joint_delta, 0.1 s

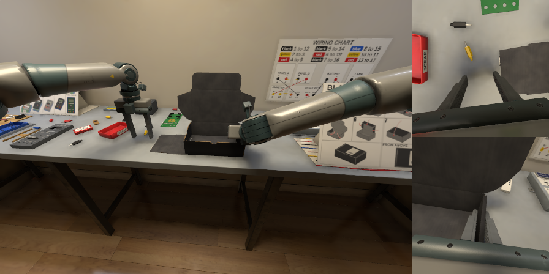R joints 122 32 -122 125 46 -72 110, 691 -151 32, 82 -4 -57, -5 -100 0, 17. L joints 119 37 -114 80 -67 89 -145, 683 292 34, 0 0 -100, -5 -100 0, 68. Torso joints 466. Base. Head 0 32. Camera 145 1 363, 85 0 -53, 0 -100 0

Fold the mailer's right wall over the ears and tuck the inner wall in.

R510498495505491496509499 L500501500501500500501500
